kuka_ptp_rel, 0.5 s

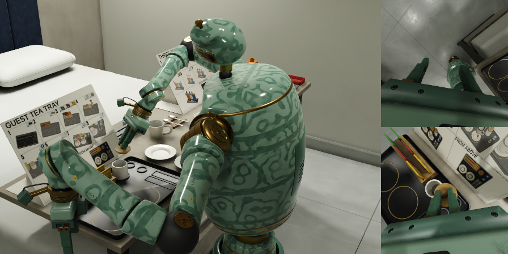R joints 114 39 -115 125 -136 54 39, 490 -69 115, 40 40 -83, 72 -69 1, 15. L joints -34 75 68 114 149 -148 93, 329 532 198, 0 0 -100, 38 -93 0, 70. Torso joints 243. Base. Camera -199 1261 903, 28 -85 -44, -95 -31 0

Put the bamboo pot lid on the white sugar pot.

R: PTP_REL {A1 -3.37, A2 -5.96, A3 0.78, A4 -3.78, A5 0.07, A6 -2.35, A7 -2.30}
R: GRIP(7.7)
L: PTP_REL {A1 0.05, A2 0.00, A3 -0.08, A4 -0.05, A5 -0.06, A6 0.04, A7 -0.08}
